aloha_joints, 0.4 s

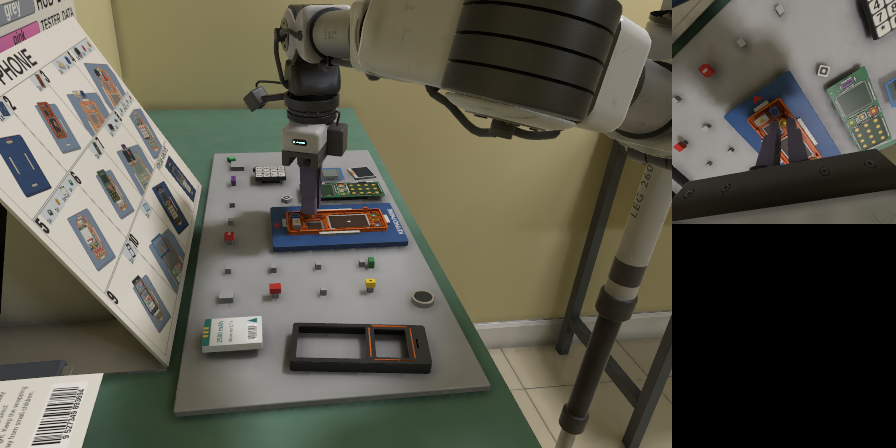R joints -38 108 91 118 75 81 -58, 634 -162 46, 0 0 -100, -36 -93 0, 10. Torso joints 526. Camera 702 520 381, -13 -87 -47, -99 14 3
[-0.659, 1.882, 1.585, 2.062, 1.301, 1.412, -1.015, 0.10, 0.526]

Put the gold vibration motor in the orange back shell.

[-0.656, 1.873, 1.603, 2.069, 1.318, 1.399, -1.021, 0.07, 0.526]
